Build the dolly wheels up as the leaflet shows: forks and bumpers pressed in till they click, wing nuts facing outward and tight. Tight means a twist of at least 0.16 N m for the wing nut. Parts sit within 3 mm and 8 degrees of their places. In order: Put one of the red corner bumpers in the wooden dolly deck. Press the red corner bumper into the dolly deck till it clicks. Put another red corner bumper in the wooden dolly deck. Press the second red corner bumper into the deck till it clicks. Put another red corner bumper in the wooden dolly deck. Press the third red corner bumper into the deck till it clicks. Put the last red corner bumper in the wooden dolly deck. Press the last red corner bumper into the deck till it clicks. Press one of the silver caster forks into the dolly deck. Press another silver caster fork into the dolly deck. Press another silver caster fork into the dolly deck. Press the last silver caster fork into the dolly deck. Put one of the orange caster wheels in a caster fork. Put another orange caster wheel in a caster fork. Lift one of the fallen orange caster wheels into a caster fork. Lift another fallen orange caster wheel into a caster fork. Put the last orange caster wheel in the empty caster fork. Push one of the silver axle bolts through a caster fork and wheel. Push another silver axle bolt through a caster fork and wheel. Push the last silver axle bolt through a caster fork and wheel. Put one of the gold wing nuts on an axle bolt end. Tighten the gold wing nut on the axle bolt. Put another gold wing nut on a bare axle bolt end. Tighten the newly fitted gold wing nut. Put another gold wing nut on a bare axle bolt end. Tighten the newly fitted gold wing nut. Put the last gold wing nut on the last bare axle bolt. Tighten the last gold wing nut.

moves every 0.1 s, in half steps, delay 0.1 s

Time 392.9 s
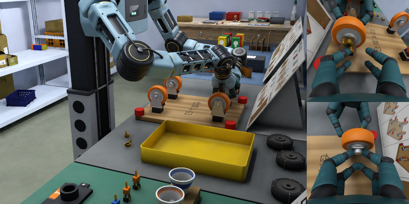C520 R567602551525577559592500462014t518485630i519516630m481505630r481496630e485554485 L570606573457549424410480538028t518525631i519480631m481475631r481525631e525568648

L509494497i500501499
L515486494i500500499
L517474492i500499500
L513462496i500498500
L502454500i500497500
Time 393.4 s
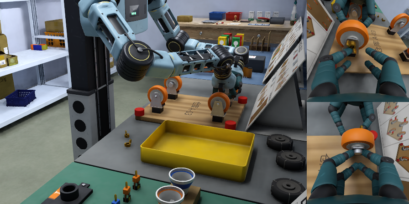C520 R567602551525577559592500462014t518485630i519516630m481505630r481496630e485554485 L572604572456549424410480539029t518525631i519479630m481475631r481525631e527567647

Rt500527485i500457468 L489450506i500499500
L474458512
L465470515i500502500
L463486515
L465504515i500505499
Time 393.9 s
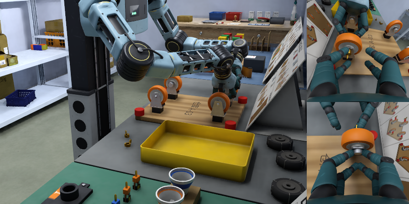C520 R567602551525577559592500462014t518485630i519516630m481505630r481496630e485554485 L569596573457549424410480538037t518525631i519472632m481475631r481525631e525567651

L472522512i500506499
L483536508
L496546501i500506498
L509548497i500506498
L524540491
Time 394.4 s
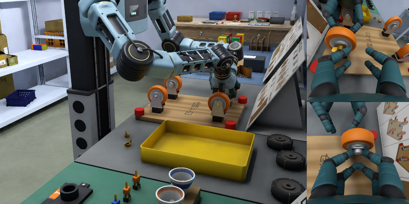C520 R567602551525577559592500461014t518485630i519516630m481505630r481496630e485554485 L566601574457549424410480539031t518525631i519478630m481475631r481525631e522568652

L532528489
L535510485i500496502
L530492486i500492503
L522474489i500488504
L513460492i500484505
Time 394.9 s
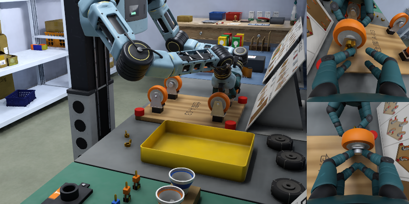C520 R567602551525577559592500461014t518485630i519516630m481505630r481496630e485554485 L572605572456549424410480539021t518525631i519488627m481475631r481525631e527567647

L501450496i500481505
L488442498i500479504
L477448503i500484502
L469466507i500489501
L471476506i500495500
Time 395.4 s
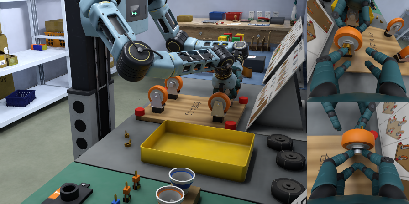C520 R568601550525577559592500461014t518485630i519516630m481505630r481496630e484554485 L570598573457550425410478537043t518525631i519466633m481475631r481525631e525567650

L473484504i500500499
Li500506499
Li500512499
L491486495i500517499
Li500521498
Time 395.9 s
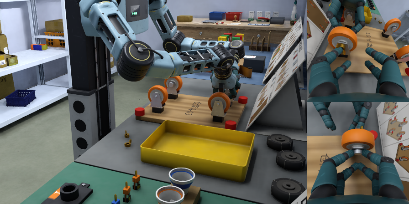C520 R568602551525577559592500461014t518485630i519516630m481505630r481496630e484554485 L568598575457550425410477536052t518525631i519457632m481475631r481525631e523568652

Li500524497
Li500528496
Li500530495
Li500533494
Li500535493
Li500537491
Li500539490
Li500541488
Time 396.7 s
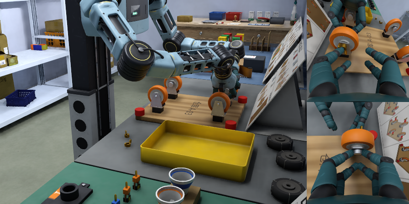C520 R568601551524577560592500462014t518484630i519515630m481505630r481496630e484554485 L568598575458550424409477536047t518525631i519461632m481475631r481525631e522568652

Li500542487
Li500543485
Li500545484
Li500546483
Li500547482
Li500547481
Li500547481
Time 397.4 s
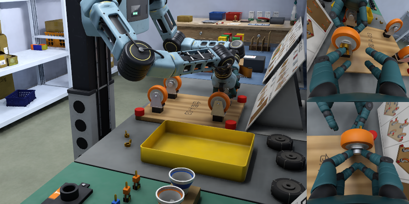C520 R568601551524576560593500462014t518483630i519514630m481505630r481496630e484554485 L569598575458550424409477535043t518525631i519466632m481475631r481525631e522568652

hold
hold
hold
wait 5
L490488488
L496492487
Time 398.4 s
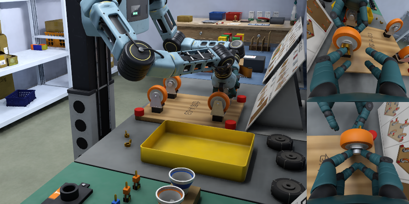C520 R567601551524576560593500463014t518483630i519513630m481505630r481496630e484554485 L569598575458550424409477535041t518525631i519468632m481475631r481525631e522568652

L502496486
L504498486
L505498491
L507498497
L506494511i500534482
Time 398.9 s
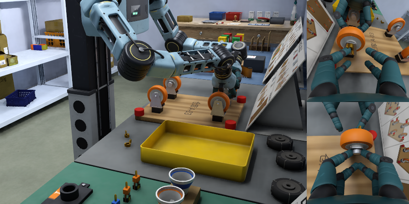C520 R567602552524577560593500463014t518483630i519513630m481505630r481496630e484554485 L572600574458549424409478536029t518525631i519479631m481475631r481525631e525567650

L507492523i500531483
L499484530i500528484
L492480527i500518489
L490484515i500481509
Li500471514
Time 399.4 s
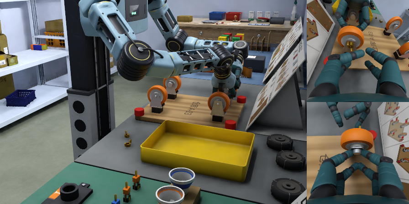C520 R567602552525577559592500462014t518483630i519514630m481505630r481496630e485554486 L572598578457549424410480538002t518525631i519507617m481475631r481525631e526566652

Rt500528486i500462472m500464471r500536469 Li500471512
Rt500523490i500468479m500470478r500531477
Rt500526488i500464475m500467474r500534473
Rt500529485i500461471m500464469r500537468 Li500496501
Rt500530484i500460469m500462467r500538466
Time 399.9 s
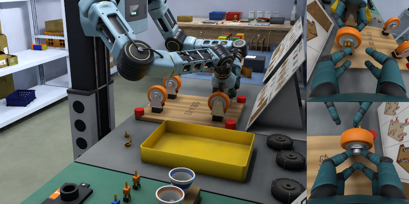C520 R567602552525577559592500462014t518483630i519513630m481505630r481496630e485554486 L572598579457549424410480539032t518525631i519477630m481475631r481525631e526566652

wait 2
Rt500516494i500477488m500478487r500522486 L487494494
Rt500500501i500501500m500501500r500500501 L474492488502500500500
R498498500t500498500i500502500m500502500r500498500 L470492481
R497496504t500496500i500504500m500504500r500496500 L475494476
R495496505i500503500 L491494478500500502500
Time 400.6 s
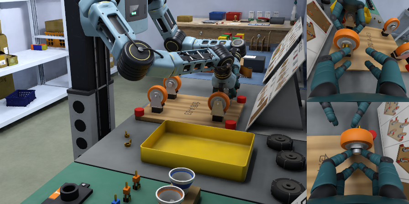C520 R567602551525577559592500462018t518481631i519515630m481507631r481494631e485554486 L569597577457549425410480538033t518525631i519475631m481475631r481525631e524567652

R495496507 L505494482
L514496486
L516500488
R498498502t500503500 L518502491
Rt500504500 L517504492
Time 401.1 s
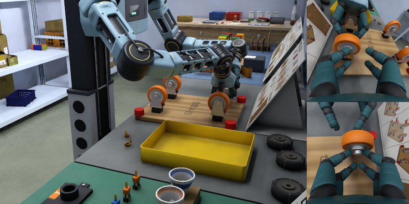C520 R567601552525577559592500462024t518478631i519518630m481510630r481491631e485554486 L570596574456549425410479539033t518525631i519475631m481475631r481525631e525567650

L515506494
L511508496
Rt500503499 L507506497
hold
Rt500503499i500499499
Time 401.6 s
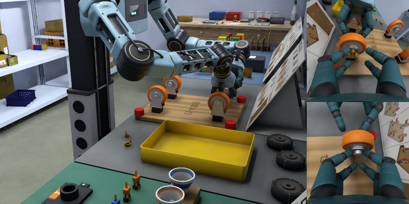C520 R567601552525577559592500462021t518481631i519519630m481510630r481491631e485554486 L573598572456549425410479539033t518525631i519475631m481475631r481525631e528566647

Rt500503499
hold
hold
L496504501
Rt500503500 L493510503
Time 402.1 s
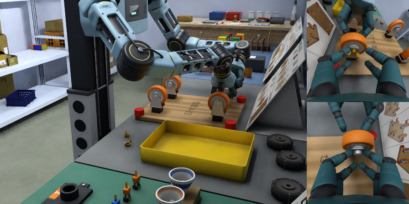C520 R567601552525577559592500462020t518482630i519519630m481510630r481491631e485554486 L573598572456549425410479538033t518525631i519475631m481475631r481525631e528566647

L493514503
Rt501503499 L496514501
hold
Ri500498500
Rt500503499 L498492502
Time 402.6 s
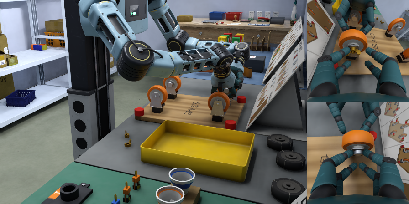C520 R567601552525577559592500462020t518483630i519519630m481510630r481491631e485554486 L573600572456549424410479538034t518525631i519475631m481475631r481525631e528567647

L496482501
L489476504
L483476508
L476482511
L474490510
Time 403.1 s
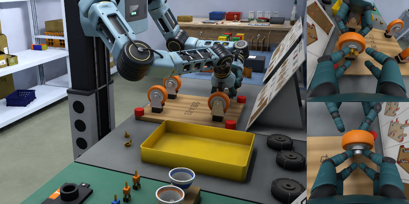C520 R567601552525577559592500462019t518483630i519519630m481510630r481491631e485554486 L572597573456549425410479538034t518525631i519475631m481475631r481525631e527567649

L476496511
Rt500502500i500498500 L481502507
L487502506
hold
hold
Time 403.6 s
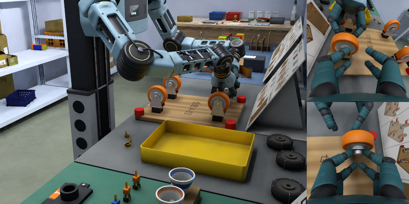C520 R567601552525577559592500462019t518483630i519518630m481510630r481491631e485554486 L568597574456549424410479538034t518525631i519475631m481475631r481525631e523568652

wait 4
Ri500498499
hold
Rt500501499
hold
Rt501504501i500501501m500497501r500504501
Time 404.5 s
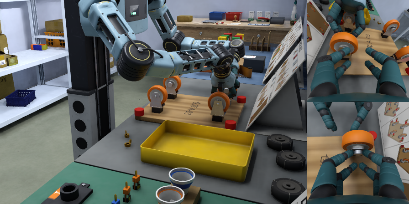C520 R567601552525577559592500462019t518483630i519518630m481510630r481491631e485554486 L567597575456549425410479538034t518525631i519475631m481475631r481525631e523568652

Rt501502501i500502501
Rt501503501m500497501r500504500
Rt500505500m500496500
hold
Rt500506499
Rt500503498i500497499m500496498r500505498
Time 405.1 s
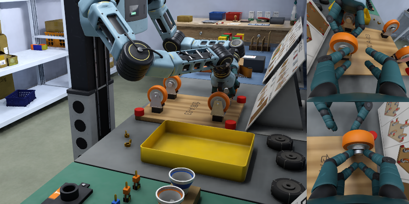C520 R567601552525577559593500462019t518485632i519520631m481507632r481493632e485554486 L567597575456549425410479538034t518525631i519475631m481475631r481525631e523568652

Rt500515493i500478491m500478487r500523487
Rt500526486i500463479m500464473r500536473
Rt501531481i500457471m500459463r500542462
Ri500460472m500459464r500541463
hold
hold
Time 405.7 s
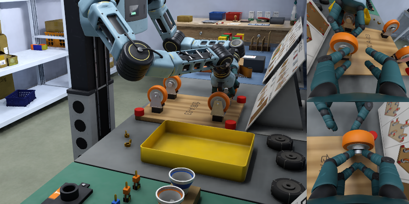C520 R567601552524577559593500462014t518486630i519516630m481505631r481496631e485554486 L567597574456549425410479538034t518525631i519475631m481475631r481525631e523568652

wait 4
L493506503
L489514504
L487518506
L491522505
L493524503
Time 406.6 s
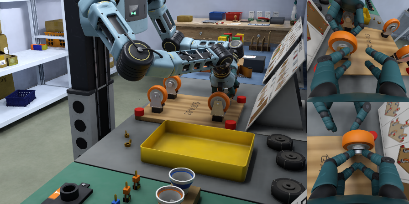C520 R567601552525577559593499462014t518486630i519516630m481505631r481496631e485554486 L566598575457549424410480538034t518525631i519474631m481475631r481525631e522568652

L496524501
hold
hold
L498508502i500497501
Li500496501
